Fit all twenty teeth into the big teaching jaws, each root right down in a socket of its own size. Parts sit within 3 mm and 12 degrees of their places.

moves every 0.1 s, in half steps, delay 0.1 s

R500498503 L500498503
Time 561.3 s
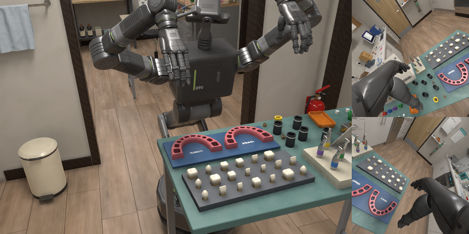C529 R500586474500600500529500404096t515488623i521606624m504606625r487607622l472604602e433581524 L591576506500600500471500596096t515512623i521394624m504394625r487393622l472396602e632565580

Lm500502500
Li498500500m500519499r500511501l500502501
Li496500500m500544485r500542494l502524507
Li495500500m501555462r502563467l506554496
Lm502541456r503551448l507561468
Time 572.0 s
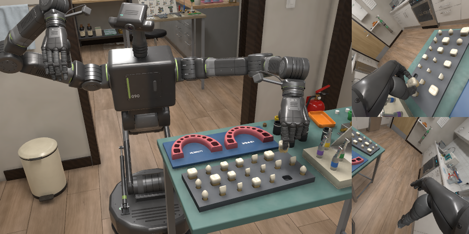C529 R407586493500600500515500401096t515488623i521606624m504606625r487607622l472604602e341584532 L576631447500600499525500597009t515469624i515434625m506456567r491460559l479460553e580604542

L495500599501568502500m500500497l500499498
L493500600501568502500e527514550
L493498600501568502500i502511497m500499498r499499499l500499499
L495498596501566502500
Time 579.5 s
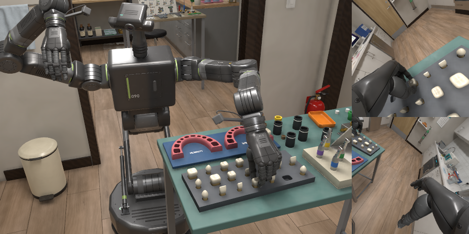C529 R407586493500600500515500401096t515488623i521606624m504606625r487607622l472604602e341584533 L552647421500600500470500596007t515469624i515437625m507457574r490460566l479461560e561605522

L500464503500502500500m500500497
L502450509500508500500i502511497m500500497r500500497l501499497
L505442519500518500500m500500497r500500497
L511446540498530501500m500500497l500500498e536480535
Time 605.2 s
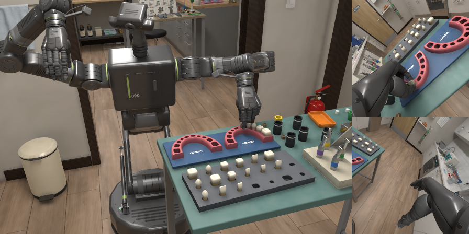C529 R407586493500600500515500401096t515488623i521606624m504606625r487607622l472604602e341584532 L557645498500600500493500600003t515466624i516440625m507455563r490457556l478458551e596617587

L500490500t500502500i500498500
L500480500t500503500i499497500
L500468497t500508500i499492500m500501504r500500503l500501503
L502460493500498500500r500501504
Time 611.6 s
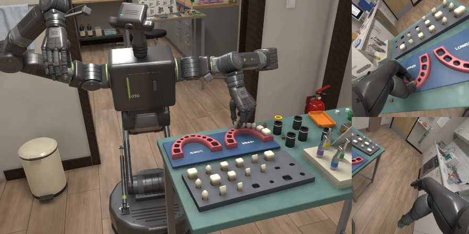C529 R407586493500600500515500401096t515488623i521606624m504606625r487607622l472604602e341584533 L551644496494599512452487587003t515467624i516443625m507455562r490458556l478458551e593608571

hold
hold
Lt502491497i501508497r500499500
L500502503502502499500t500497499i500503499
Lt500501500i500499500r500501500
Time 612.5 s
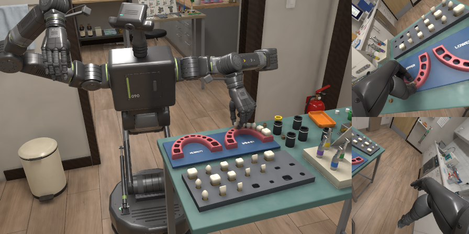C529 R407586493500600500515500401096t515488623i521606624m504606625r487607622l472604602e341584532 L551644496495599512452487587006t515469624i516442625m507455562r490458556l478458551e593609571

L501460494498502501500t500507500i499490500m500503504r500502503l501503503e495480497
L504462479497504500500t500505500m500501505r500501506l500501504
L506470459496508498500m500501508l501502504
L509482431495508497500r500500503l501501505
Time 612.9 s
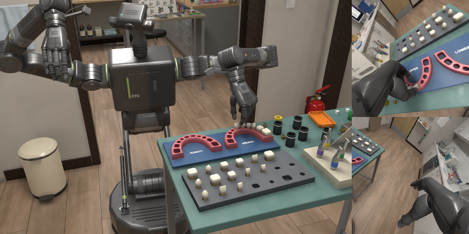C529 R407586493500600500515500401096t515488623i521606624m504606625r487607622l472604602e341584533 L552638494495599511453487588016t515475624i515433625m507457566r490460559l478460553e592605569

L513492407493508498500m500500502r500500502l501501504
L516496395493510498500m500500502r500500502l500500503
L517498394493510498500m499500502r500500502e474488442
L516496395492510496500r500500502l500500501
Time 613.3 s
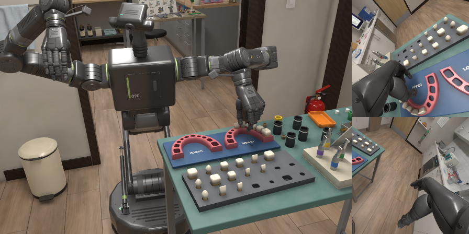C529 R407586493500600500515500401096t515488623i521606624m504606625r487607622l472604602e341584533 L554636476497600508459491591017t515476624i515431625m507457571r490460563l479461558e588603559

L516496395492508496500m500500502r500500502
L516498395490508498500
L516500399492510499500
L514512412493508498500e463502448
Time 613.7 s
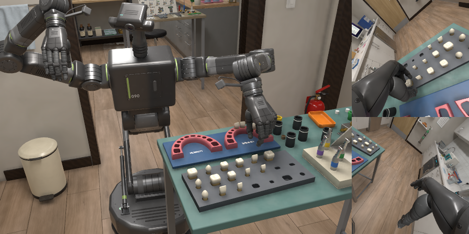C529 R407586493500600500515500401096t515488623i521606624m504606625r487607622l472604602e341584533 L558635453499600504465495594017t515476624i515431625m506457574r490460566l478461559e581602546

L510522430493506498500
L506522457493504498500
L505514481
L503506495
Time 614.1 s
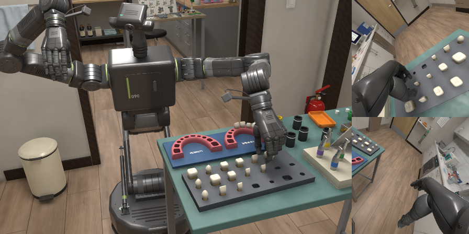C529 R407586493500600500515500401096t515488623i521606624m504606625r487607622l472604602e341584533 L560639438500600501470499595017t515476624i515431625m507457574r490460566l478461559e575603536

L500500500
hold
hold
L500522503t501497500i500502500
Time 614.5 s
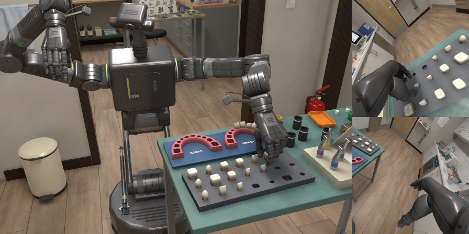C529 R407586493500600500515500401096t515488623i521606624m504606625r487607622l472604602e341584533 L560640437500600500470500595017t515476624i515431625m507457574r490460566l478461559e575604536

L500544503t501494500i500504500
L501542502t500495500
L501522502t500495500i500504500
Lt500496500i500504500
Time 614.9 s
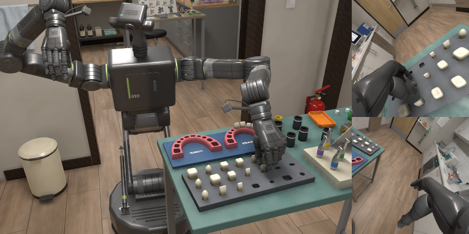C529 R407586493500600500515500401096t515488623i521606624m504606625r487607622l472604602e341584533 L560647437500600500470500595011t515471624i515434625m507457574r490460566l478461559e576607536

Lt500496500i500504500
Lt500496500i500504500
Lt499496500i500505500
Lt499495500i500505500
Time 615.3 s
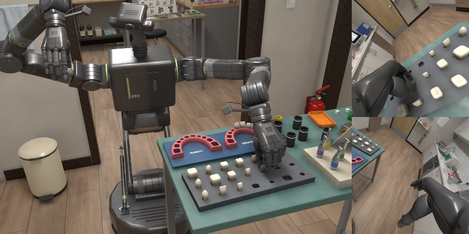C529 R407586493500600500515500401096t515488623i521606624m504606625r487607622l472604602e341584533 L560648437500600500470500595004t515466625i516438625m507457574r490460566l478461559e576607536

Lt500499500i500502500
Lt501495498i501504498m500500499r500500499
L500496503t502491497i502508497m500500497r500500497l501499498
L500482503t502488496i502511496
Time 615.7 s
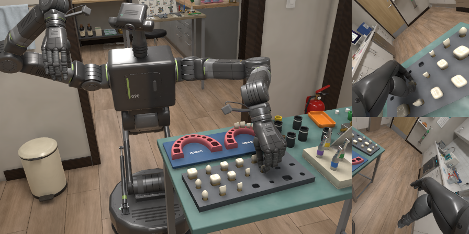C529 R407586493500600500515500401096t515488623i521606624m504606625r487607622l472604602e341584533 L560648437500600500470500595002t515465625i516440626m507457574r490460566l478461559e576607536

L500464503t501489496m500500497r500500497l501500497
L498448507500496500500m500500497r500500497l500500498
L497444518500492500500m500500497l500500498
L490446539500484500500t501490497m500500497r500500497l500500498e507472518
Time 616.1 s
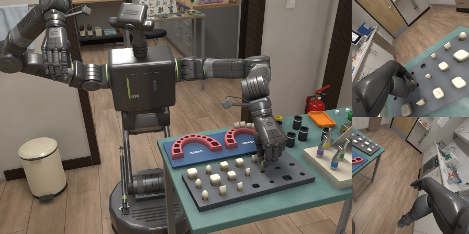C529 R407586493500600500515500401096t515488623i521606624m504606625r487607622l472604602e341584533 L560642437500600500469500595000t515463624i516441625m507457570r490460562l479461556e575605536

L486456563500478500500e518468535
L480466590500474500500m500500497r500499497l500499498
L475474613500470500500
L471488623503470500500m500500497r500499498l500499498
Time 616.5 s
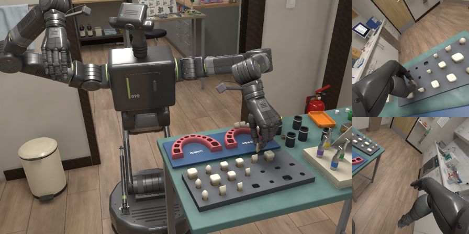C529 R407586493500600500515500401096t515488623i521606624m504606625r487607622l472604602e341584533 L557633449500600499456501590000t515463624i516441625m507457567r490460559l479460554e579599543

L470496622503470500500
L470500622503470500500m500499498r500499498l500499498e523496548
L472498618501472502500e518492545
L474500605503474500500e515496534
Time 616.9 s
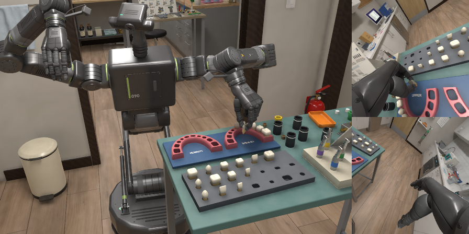C529 R407586493500600500515500401096t515488623i521606624m504606625r487607622l472604602e341584533 L551631474500600499437501578000t515463624i516441625m507456564r490459557l478459552e585599554

L481502585503478500500m500499499r499498499e508496522
L487506554503484500500
L493502529503492500500
hold
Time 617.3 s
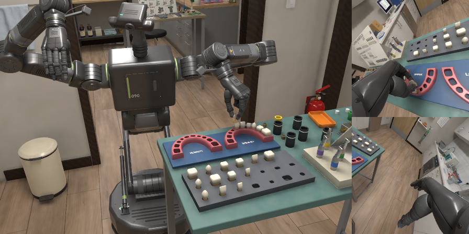C529 R407586493500600500515500401096t515488623i521606624m504606625r487607622l472604602e341584533 L547632492500600499426501567001t515463624i516441625m507455563r490457556l478458551e587598560

L498498504
hold
hold
L498500504495496494500
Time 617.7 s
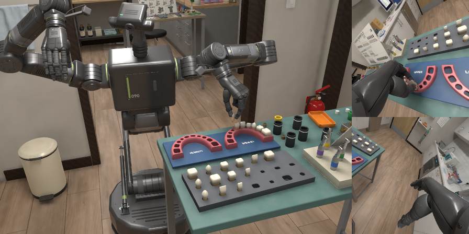C529 R407586493500600500515500401096t515488623i521606624m504606625r487607622l472604602e341584533 L547632493500600500425500566001t515463624i516441625m507455563r489457556l478458551e587598560

L497504505492492486500
L494504505489490483500e489484486
L494506505490490485500e484470490
L495520504494494489500e489474496
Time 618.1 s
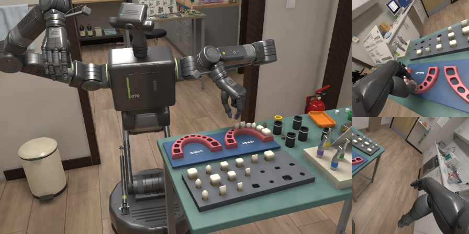C529 R407586493500600500515500401096t515488623i521606624m504606625r487607622l472604602e341584533 L546633493509599495422511562001t515463624i516441625m507455563r489457556l478458551e586597558

L498534504e494488499
L500538503e500504497
L501532502e500506497
L500526503e502510496
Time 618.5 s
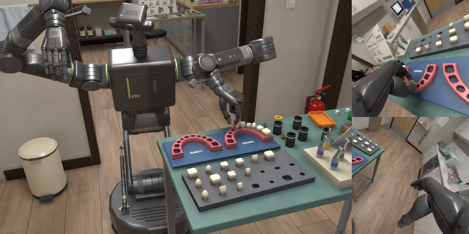C529 R407586493500600500515500401096t515488623i521606624m504606625r487607622l472604602e341584532 L546640493513599493422514560001t515463624i516441625m507455563r489457556l478458551e585594558

L500520503e503510497
L500516503
L500512503
hold
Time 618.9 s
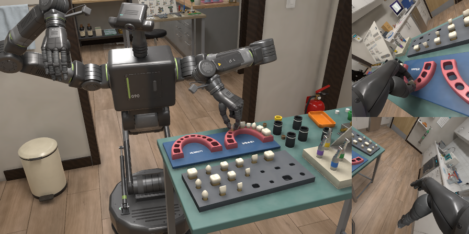C529 R407586493500600500515500401096t515488623i521606624m504606625r487607622l472604602e341584532 L546645493512599493422514560001t515463624i516441625m507455563r489457556l478458551e585595557

hold
Lt502490497
hold
hold
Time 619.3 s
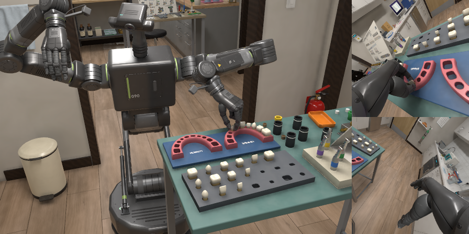C529 R407586493500600500515500401096t515488623i521606624m504606625r487607622l472604602e341584532 L546645493512599493422514560001t515463624i516441625m507455563r489457556l478458551e585596557

hold
Lt501495499i501506499
Lt499500500i500501500
L501498502500502500500t500501500i500499500
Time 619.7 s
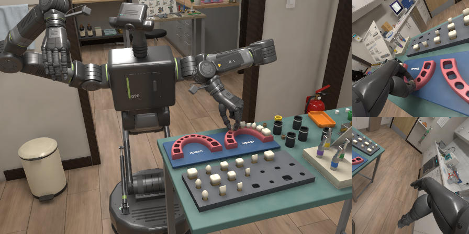C529 R407586493500600500515500401096t515488623i521606624m504606625r487607622l472604602e341584532 L546645493512599493422514560001t515463624i516440626m507455563r489457556l478458551e585596557

L501496502t500502500i500499499
L500490503t500502500i500498500
L498482501t500503500i500497500
L497468500500502500500t500510500i499492500m500501504r500502504l500501503
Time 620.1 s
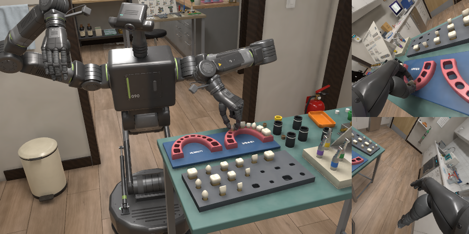C529 R407586493500600500515500401096t515488623i521606624m504606625r487607622l472604602e341584532 L546644493512599493422514561004t515466624i516438625m507455563r489457556l478458551e586596557

L496460495498504501500t500512500i499491500
L489460480500512503500m500502507r500502507l501502506
L481470461504520505500m499501507r500500504l501501503
L469482433504526505500m499500506r500500504l500500503e479486468
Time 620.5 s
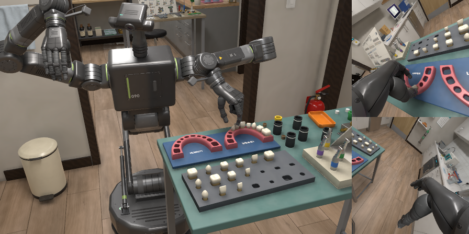C529 R407586493500600500515500401096t515488623i521606624m504606625r487607622l472604602e341584532 L545637490511599493426513566019t515477624i515429626m507457569r490459561l478460556e585594558

L457492411504528505500l500500502e468482451
L451496401504528505500m500500502r500500502
L452496400504528505500r500500502
L452498400502528506500m500500501l501500501
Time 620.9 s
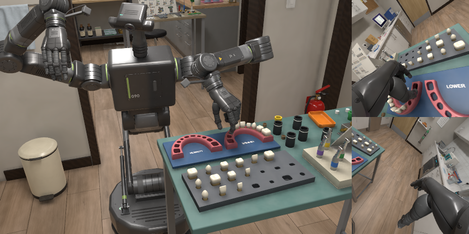C529 R407586493500600500515500401096t515488623i521606624m504606625r487607622l472604602e341584533 L536636472506600496440507579021t515478624i515428626m506457573r490459564l478460558e579591548

L451498401502530506500r500501501
L451498401504530505500e447504437
L454500401503528503500l500501501e443506438
L461510416503524503500e450512448
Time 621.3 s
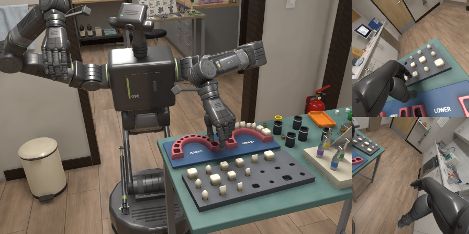C529 R407586493500600500515500401096t515488623i521606624m504606625r487607622l472604602e341584532 L526636451502600499458502591021t515478624i515428626m506457574r490460566l479460559e569592535

L467520434501520504500e460518457
L480520459500514503500
L491516479498508501500
L498508494
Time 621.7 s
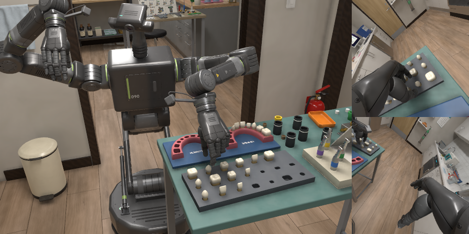C529 R407586493500600500515500401096t515488623i521606624m504606625r487607622l472604602e341584532 L519639438500600501469500595021t515478624i515428626m506457574r490460566l478461560e560594526

hold
hold
L501498502500500500500
hold
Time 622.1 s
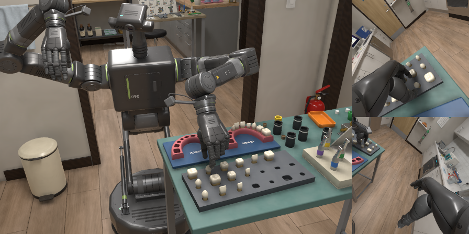C529 R407586493500600500515500401096t515488623i521606624m504606625r487607622l472604602e341584532 L519640438500600500470500595021t515478624i515428626m506457574r490460566l478461560e560595525

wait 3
L503496503
hold
hold
L503498503
hold
hold
L501522502t500496500i500506500
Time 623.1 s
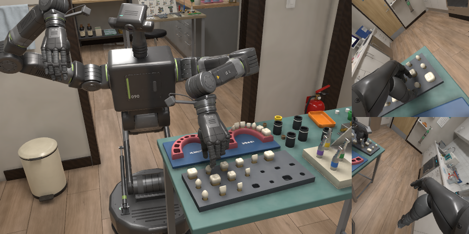C529 R407586493500600500515500401096t515488623i521606624m504606625r487607622l472604602e341584532 L520640438500600500470500595021t515478624i515428626m506457574r490460566l478461560e560595525

L503542503
L503538503t500496500i500506500
L501518502t500496500i500506500
Li500506500
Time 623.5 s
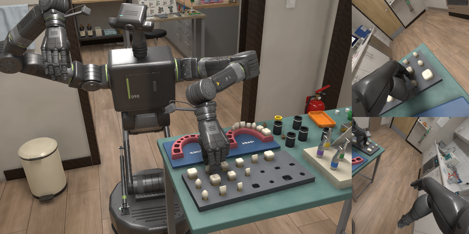C529 R407586493500600500515500401096t515488623i521606624m504606625r487607622l472604602e341584532 L520646438500600500470500595014t515475624i515433626m506457574r490460566l478461560e561598525

Lt500496500i500506500
Lt500496500i501507500
Lt500496500i501507500
Lt500499500i501503499
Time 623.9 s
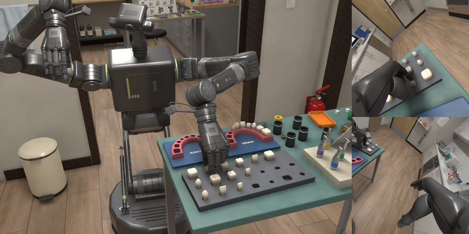C529 R407586493500600500515500401096t515488623i521606624m504606625r487607622l472604602e341584532 L520647438500600500470500595007t515471624i515440626m506457574r490460566l478461560e561599525

Lt500495498i501507497m500500499l501500499
Lt501490497i502510496m500500497r500500497l501500497
L500496503t501488496i501511496
L501482502m500500497r500500497
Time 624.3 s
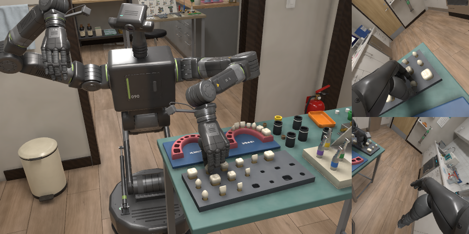C529 R407586493500600500515500401096t515488623i521606624m504606625r487607622l472604602e341584532 L520647438500600500470500595006t515471624i516442625m506456573r490460565l479461559e561599525

L503464503t502488497m500500497r500500497l501499497
L505448509500494500500m500500497
L508442517500484500500m500500497r500500497e492468509
L516446536500472500500m500500497r500499497l500500498e502464519
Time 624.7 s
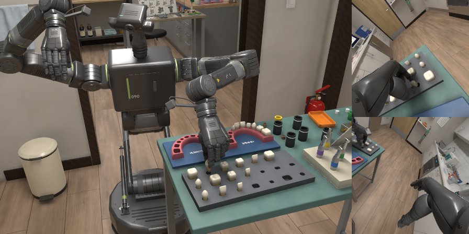C529 R407586493500600500515500401096t515488623i521606624m504606625r487607622l472604602e341584532 L520641438500600500469500595005t515470624i516442625m506456569r490460561l479460555e561596525

L528456557500462500500e513468526
L541472583500456500500m500500497r500499497l500500498e529472539
L550482601500452500500
L555488613500450500500m500500497r500499498l500499499
